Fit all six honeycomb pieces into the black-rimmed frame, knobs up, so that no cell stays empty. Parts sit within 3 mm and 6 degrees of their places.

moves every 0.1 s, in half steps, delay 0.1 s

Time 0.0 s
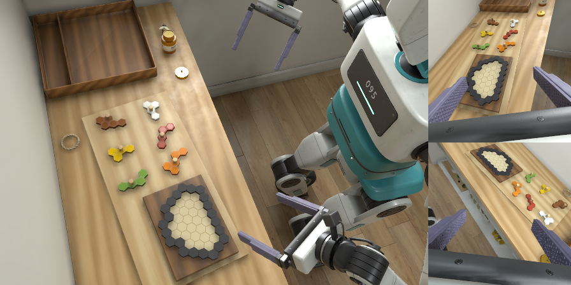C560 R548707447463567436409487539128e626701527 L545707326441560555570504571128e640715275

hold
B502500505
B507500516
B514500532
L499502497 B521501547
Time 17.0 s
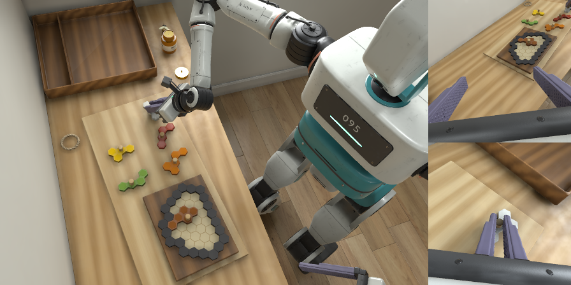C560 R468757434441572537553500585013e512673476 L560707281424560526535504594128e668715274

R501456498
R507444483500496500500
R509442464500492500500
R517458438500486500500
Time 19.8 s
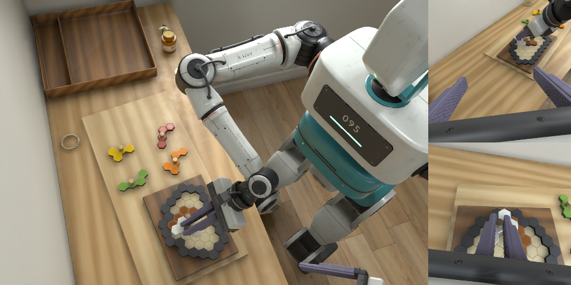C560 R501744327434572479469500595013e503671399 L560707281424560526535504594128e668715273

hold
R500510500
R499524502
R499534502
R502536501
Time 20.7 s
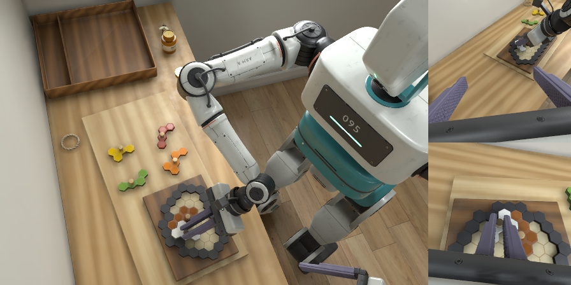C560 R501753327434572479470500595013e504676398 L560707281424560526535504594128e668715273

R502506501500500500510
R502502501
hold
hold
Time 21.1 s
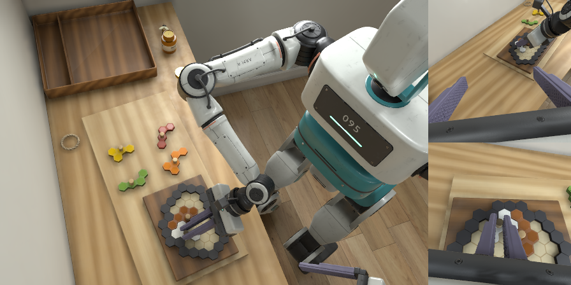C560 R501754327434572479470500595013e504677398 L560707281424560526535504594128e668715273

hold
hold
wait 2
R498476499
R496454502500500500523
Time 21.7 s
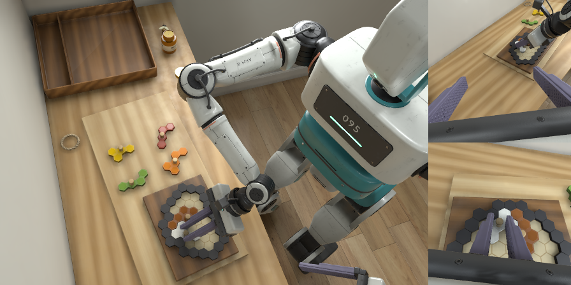C560 R501754328434572479470500595023e504677398 L560707281424560526535504594128e668715273

R485450514500504500500
R471458527500510500500e488468525
R450474547500516500500e484476544
R433488565500520500500e483488555
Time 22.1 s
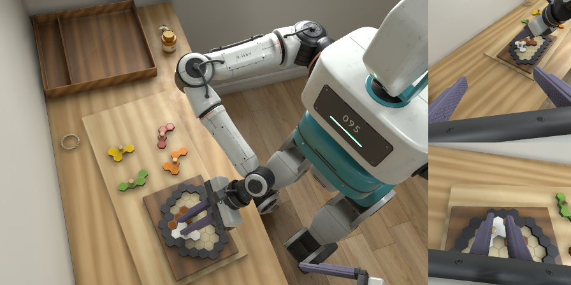C560 R498744330433572481473500596027e502671402 L560707281424560526535504594128e668715273

R421498574500522500500e483494566
R417504577500524500500e486496565
R419510578502526501500e489502559
R420512576502524501500e492502558
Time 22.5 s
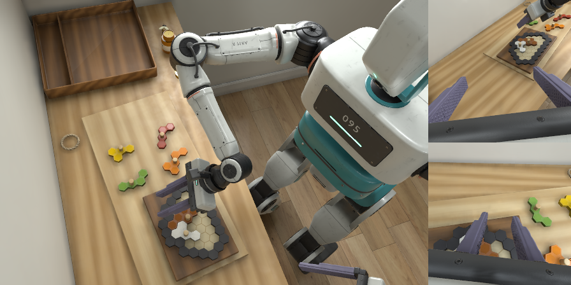C560 R481743346431572492489500599046e498669416 L560708281424560526535504594128e668715273

R422518575500524500500e494508554
R428520569499522502500e497508545
R444522553499516502500
R463520536500512500500
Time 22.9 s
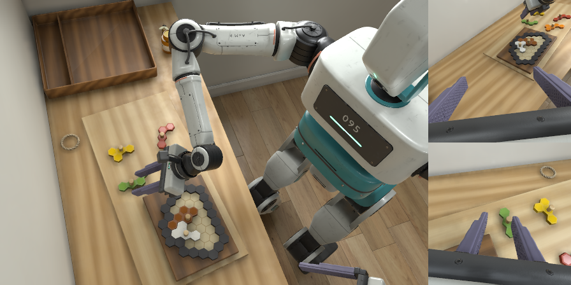C560 R464747362431572505507500600046e497671427 L560707281424560526535504594128e668715273

R481512517
R495504504
hold
hold
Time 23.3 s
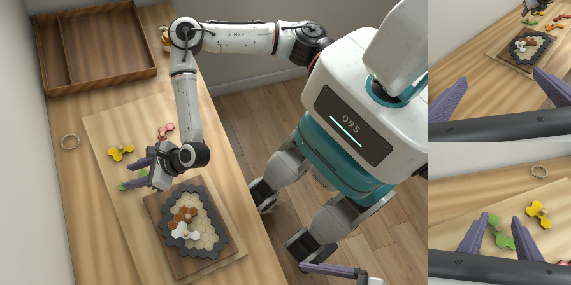C560 R459750367431572508512500599046e497672430 L560707281424560526535504594128e668715273

R500512500500500500484
R502526501
R502530501
R500526500
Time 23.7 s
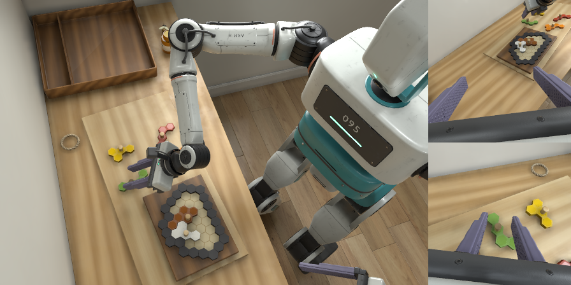C560 R459752367431572508512500599042e497673430 L560707281424560526535504594128e668715273

R500520500
R500512500
hold
R501500498
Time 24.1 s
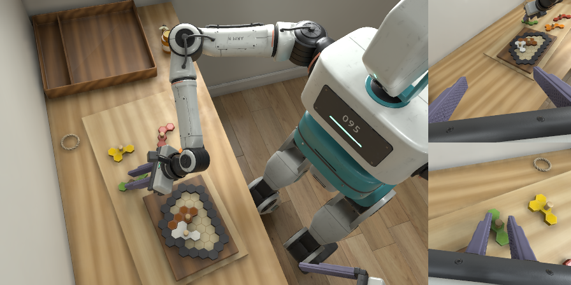C560 R459757367431572508512500599030e497676429 L560707281424560526535504594128e668715273

R501500498499500502470
hold
hold
hold
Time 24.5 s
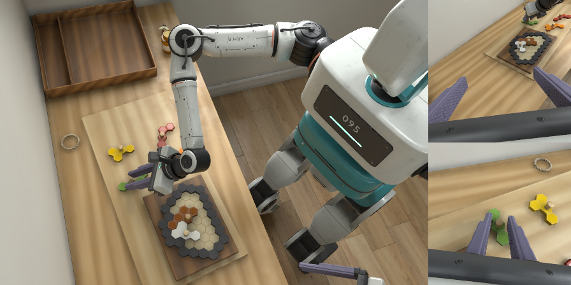C560 R459757367430571508512501599029e497676429 L560707281424560526535504594128e668715273

hold
hold
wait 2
R500478500
R500456500
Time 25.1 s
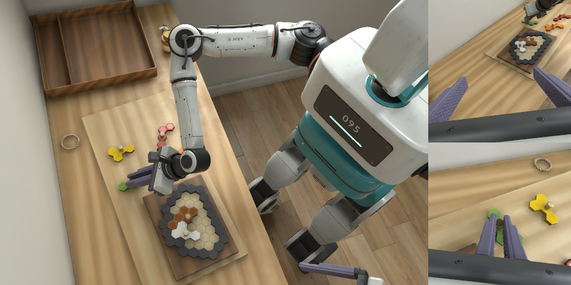C560 R459757367431571508512500599013e497676429 L560707281424560526535504594128e668715273

R506444497500494500500e498464515
R516444493501486498500
R525460489501478498500
R534482485500470500500
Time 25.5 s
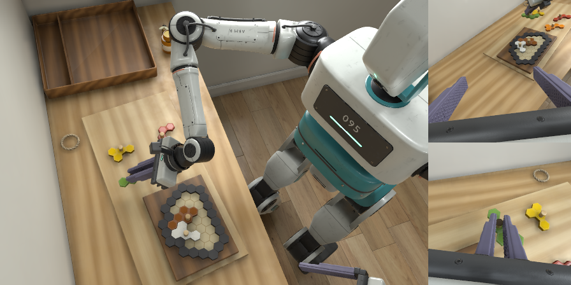C560 R461745366430572503505500600013e497670432 L560707281424560526535504594128e668715273

R538492482501466503500
R539492481502464501500
R540492479500464500500
R541494480498462499500
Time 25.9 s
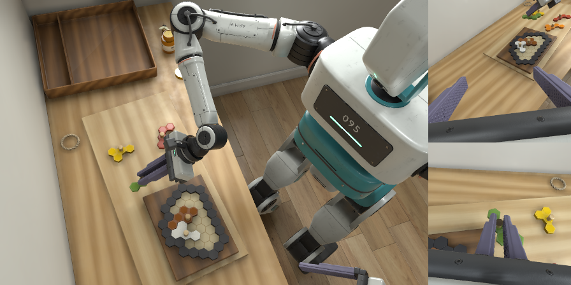C560 R470742362431571485478500598013e498668439 L560707281424560526535504594128e668715273

R541496480500462500500e506490533
R541496480500462500500
R541494480501464498500
R543496481501464498500
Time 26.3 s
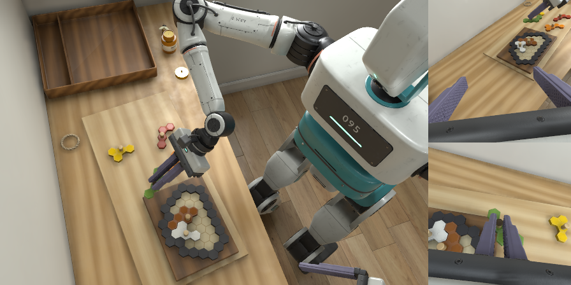C560 R479741357439571466452500588013e499666446 L560708281424560526535504594128e668715273

R543498481500462500500
R541498480500462500500
R541500480498462499500e510494527
R543502481498464499500e508494526
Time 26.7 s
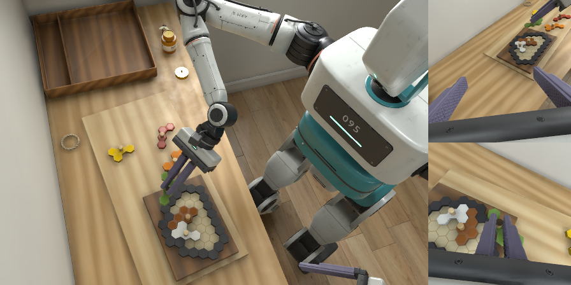C560 R488741353451572451429500570013e501666453 L560707281424560526535504594128e668715273

R545502482500464500500e508508526
R543500481500462500500e509510524
R542502483500462500500e508502518
R542504483500462500500e506504517
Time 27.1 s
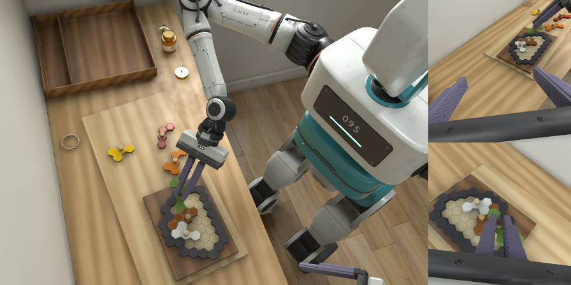C560 R498741349466571438412500548013e503667458 L560707281424560526535504594128e668715273

R542504483501464498500e504506509
R543504481501464498500
R542504483500464500500
R538506485500466500500
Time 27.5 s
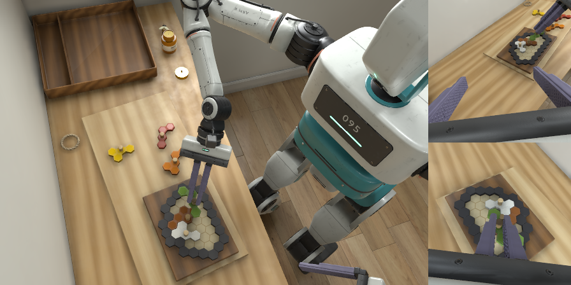C560 R508742345485572432402500521013e503667460 L560707281424560526535504594128e668715273

R530508487500474500500e496498491
R521508491500482500500e497502494
R511504497e499504497
R503500499500498500500
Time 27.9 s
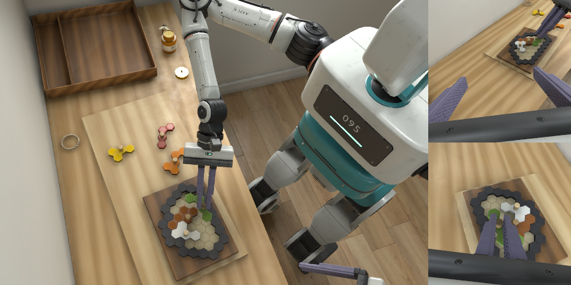C560 R513744343497572430400500504013e503666458 L560708281424560526535504594128e668715274

hold
hold
R499518502
R499534502
R499536502
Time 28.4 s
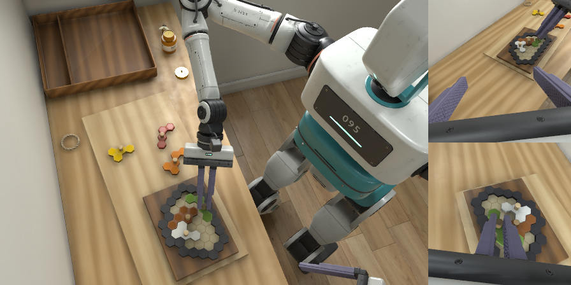C560 R514745343497572430400500504013e502667458 L560707281424560526535504594128e668715273

R499532502
R498526499
R500518500
R500512500
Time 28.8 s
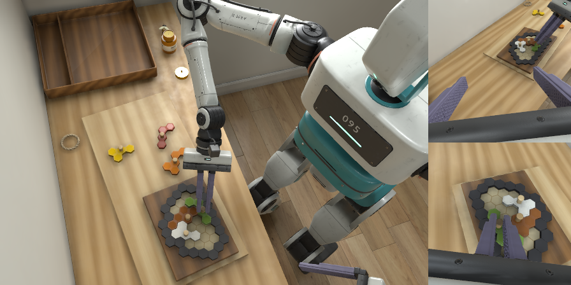C560 R513752343497572430400500504013e502672457 L560707281424560526535504594128e668715273

R500508500500500500510
hold
hold
hold
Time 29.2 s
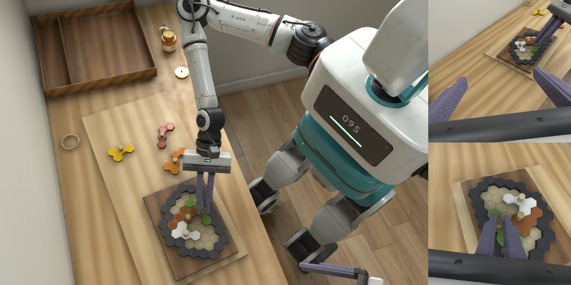C560 R513753343497572430400500504017e502673457 L560707281424560526535504594128e668715273

hold
hold
R500476500
R498454503500500500523
R492452514502498501500
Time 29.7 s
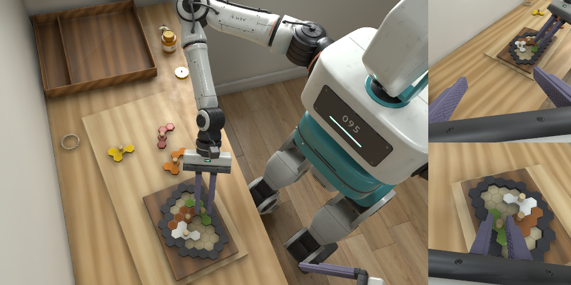C560 R513752343497572430400500504023e502672457 L560708281424560526535504594128e668715273

R486460529503494499500
R474474550504488500500e528486555
R467490566506484501500e537508572
R463500576507482500500e542518572
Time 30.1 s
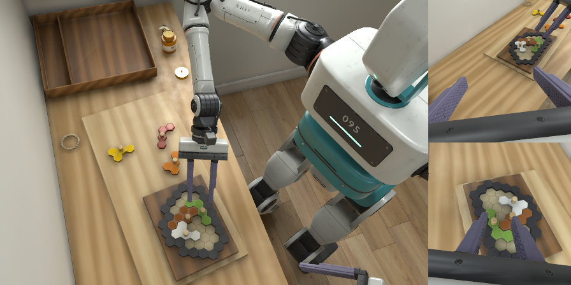C560 R510743350500573432400500499046e506666466 L560707281424560526535504594128e668715273

R461504579507482500500e541518561
R461510579506480501500e538514550
R461514579506480501500e531508538
R462518578506482501500
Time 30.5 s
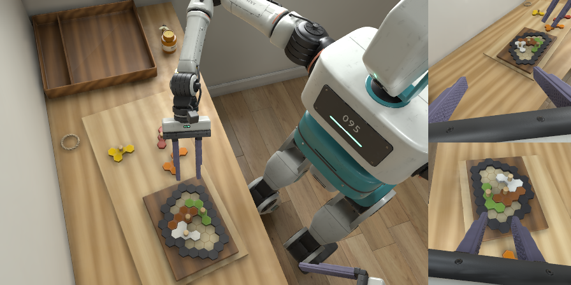C560 R501744367509576436401500486046e515670479 L560707281424560526535504594128e668715273

R466520571506484501500
R474522554504486500500
R481522537503490502500
R489514519
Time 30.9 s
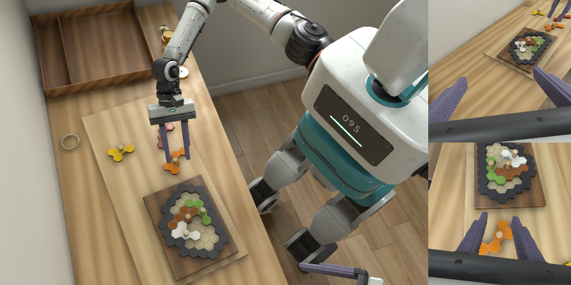C560 R494748382516579440403500474046e519671484 L560707281424560526535504594128e668715274

hold
R500500500
hold
R500502500500500500484
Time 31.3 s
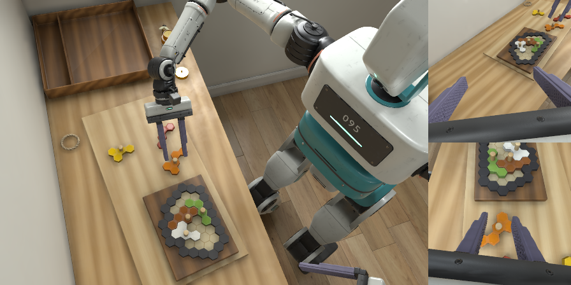C560 R493750384516579441404500473046e519671484 L560707281424560526535504594128e668715274

R498514499
R498526499501500498500
R498530499
R499528502
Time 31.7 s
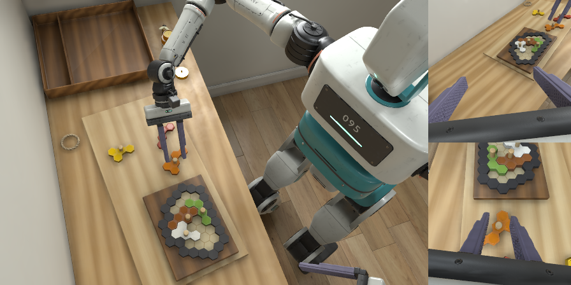C560 R492753384517579442404501472031e518671483 L560707281424560526535504594128e668715274

R500520500
R501512498
R500504500
hold
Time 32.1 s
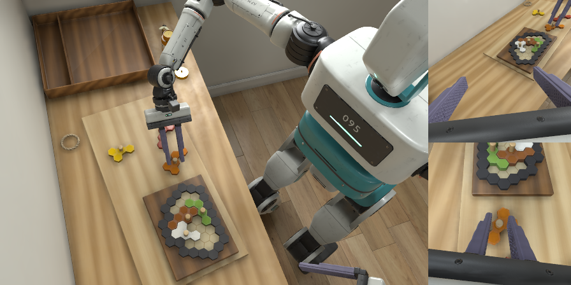C560 R492757384517579442404500472030e517672482 L560707281424560526535504594128e668715274

R500500500500500500470
hold
hold
hold
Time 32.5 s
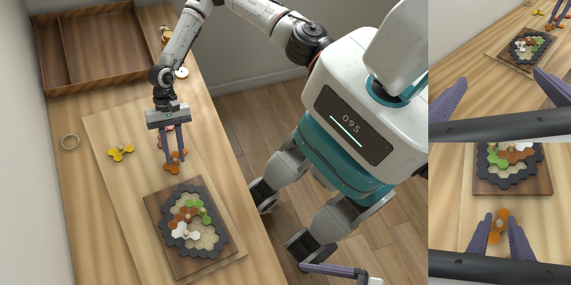C560 R492757384517579442404500472020e517672482 L560707281424560526535504594128e668715274

hold
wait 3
R500478500
R500456500
R502444492500506500500
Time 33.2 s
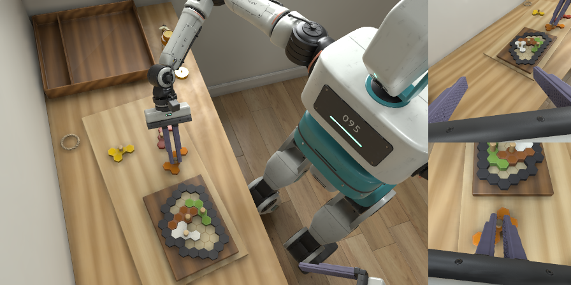C560 R492756384517579442404500473013e517672482 L560708281424560526535504594128e668715274

R504444484500512500500
R509462475500522500500
R510482467500530500500
R513492461500536500500
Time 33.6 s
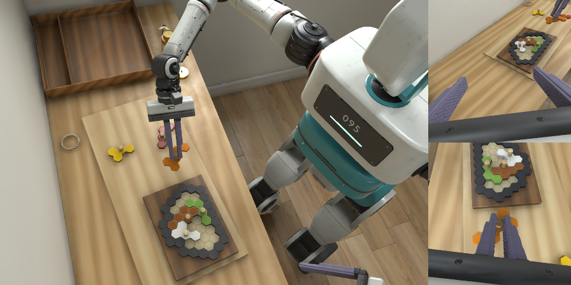C560 R493745381511580441402500482012e520671485 L560707281424560526535504594128e668715274

R515492458500538500500
R515492458498538499500
R512494459498538499500e477488475 Le498500499
R514494460498538499500
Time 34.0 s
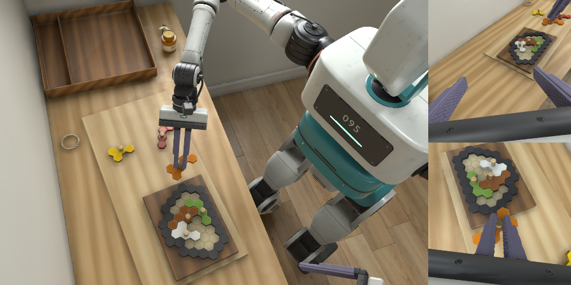C560 R496743372494580440400500509012e518671483 L560707281424560526535504594128e668715274

R512492459500538500500
R514496460500538500500
R512496459498538499500
R512496459498538499500
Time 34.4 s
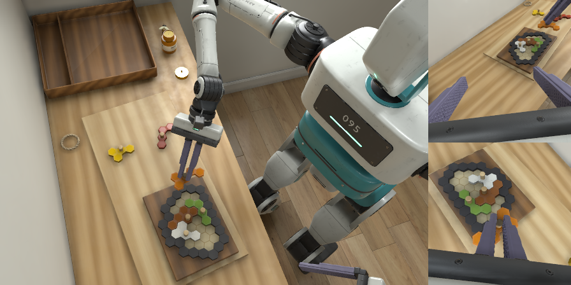C560 R500742363478580444407500537012e511668474 L560707281424560526535504594128e668715273

R512498459500538500500
R512498459500540500500
R514500460498540499500
R513502461498538499500
